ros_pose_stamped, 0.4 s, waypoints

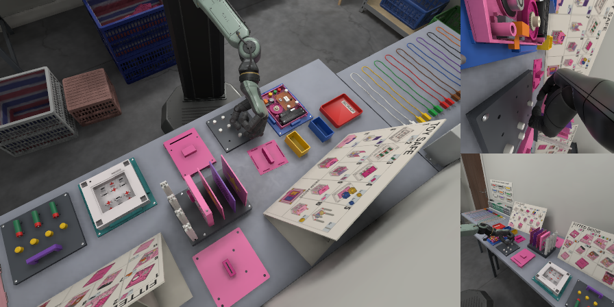R 548 133 35, 54 -60 -59, 74 67 0, 6, tips 22 39 128, 24 75 131, 8 52 89, -13 49 79. Base. Camera 988 53 770, -45 5 -89, 9 100 1
pose: {position: {x: 0.5485, y: 0.1327, z: 0.0345}, orientation: {x: 0.363, y: 0.814, z: -0.184, w: 0.413}}
gripper: {position: 0.0059}
thumb: {thumb_x: 0.0223, thumb_y: 0.0388, thumb_z: 0.1282}
index: {index_x: 0.0236, index_y: 0.0754, index_z: 0.1305}
middle: {middle_x: 0.0078, middle_y: 0.0522, middle_z: 0.0887}
ring: {ring_x: -0.0134, ring_y: 0.0485, ring_z: 0.0789}
base: {forward: 0.0000, left: 0.0000, turn_left: 0.000}

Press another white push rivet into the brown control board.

pose: {position: {x: 0.5485, y: 0.1327, z: 0.0525}, orientation: {x: 0.364, y: 0.817, z: -0.183, w: 0.408}}
gripper: {position: 0.0072}
thumb: {thumb_x: 0.0220, thumb_y: 0.0381, thumb_z: 0.1289}
index: {index_x: 0.0234, index_y: 0.0758, index_z: 0.1308}
middle: {middle_x: 0.0074, middle_y: 0.0525, middle_z: 0.0900}
ring: {ring_x: -0.0134, ring_y: 0.0486, ring_z: 0.0790}
base: {forward: 0.0000, left: 0.0000, turn_left: 0.001}
